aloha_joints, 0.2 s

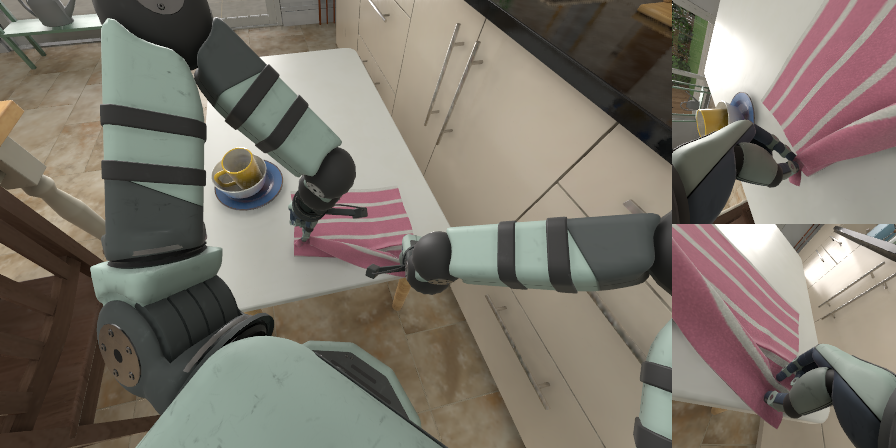R joints 116 -5 57 117 54 28 9, 417 48 564, 1 0 -100, 95 32 1, 9, tips 13 24 104, 13 56 106, 6 37 60, -8 34 54. L joints 139 26 35 138 66 -10 45, 328 262 613, -39 -5 -92, -59 -75 30, 0, tips 12 -34 104, 16 -44 105, 5 -38 53, -8 -36 47. Torso joints 408. Camera 112 39 1128, 46 29 -84, 54 -84 0
[2.427, 0.460, 0.608, 2.414, 1.154, -0.167, 0.780, 0.00, 0.012, -0.034, 0.104, 0.016, -0.044, 0.105, 0.005, -0.038, 0.053, -0.008, -0.036, 0.047, 2.026, -0.086, 0.988, 2.034, 0.935, 0.496, 0.164, 0.11, 0.013, 0.024, 0.104, 0.013, 0.056, 0.106, 0.006, 0.037, 0.060, -0.008, 0.034, 0.054, 0.408]

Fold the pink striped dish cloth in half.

[2.427, 0.459, 0.609, 2.414, 1.154, -0.168, 0.781, 0.00, 0.015, -0.046, 0.099, 0.016, -0.031, 0.099, 0.005, -0.038, 0.053, -0.008, -0.036, 0.048, 2.064, 0.013, 0.981, 2.038, 0.841, 0.458, -0.017, 0.18, 0.013, 0.019, 0.105, 0.013, 0.056, 0.105, 0.006, 0.036, 0.062, -0.008, 0.034, 0.055, 0.408]
